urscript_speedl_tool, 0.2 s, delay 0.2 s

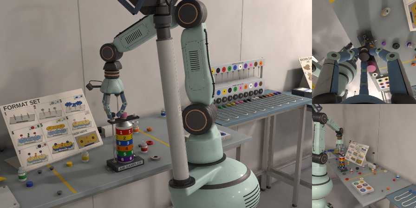R -188 447 1441, -4 100 -3, 31 4 95, 31, tips 0 -24 146, 20 12 146, -20 12 146. Base. Camera 1539, -1 27 96, 100 2 0

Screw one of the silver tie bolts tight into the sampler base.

speedl(in_tool([0.000, 0.000, 0.000, 0.01, 0.03, -2.04]), a=5)
rq_move(197)
set_thumb([0.000, 0.000, 0.000])
set_index([0.000, 0.000, 0.000])
set_middle([0.000, 0.000, 0.000])
set_base([0.000, 0.000, 0.00])
